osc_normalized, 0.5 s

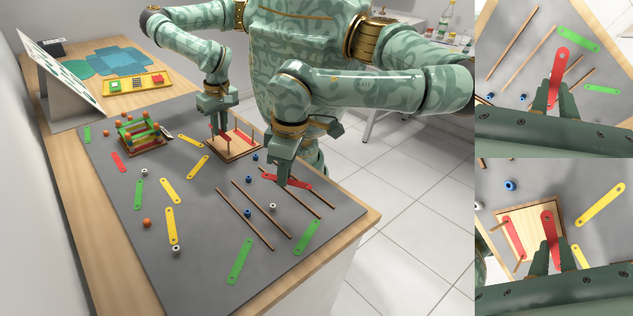R 404 -20 89, 0 0 -100, 99 -16 0, 17. L 473 268 127, 0 0 -100, 94 35 0, 17. Base. Camera 858 525 550, -54 -56 -63, -71 70 -2

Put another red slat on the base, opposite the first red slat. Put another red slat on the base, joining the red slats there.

[-0.001, -0.002, -0.319, 0.003, -0.008, 0.000, 0.84, 0.000, 0.000, 0.000, 0.000, 0.000, 0.000, 0.82, 0.000, 0.000, 0.000]
